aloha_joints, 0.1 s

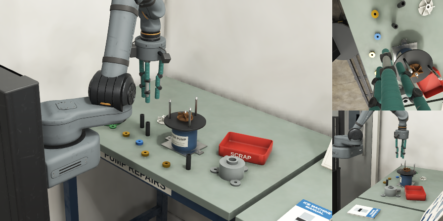R joints 23 -52 21 106 -16 62 -111, 504 102 187, 0 1 -100, 85 53 1, 37. Torso joints 820. Base. Camera -686 -1116 912, 66 63 -42, 70 -72 2
[0.410, -0.903, 0.359, 1.854, -0.281, 1.080, -1.938, 0.29, 0.820, 0.000, 0.000, 0.000]

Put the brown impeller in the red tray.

[0.411, -0.773, 0.375, 1.684, -0.352, 1.282, -2.020, 0.39, 0.820, 0.000, 0.000, 0.000]
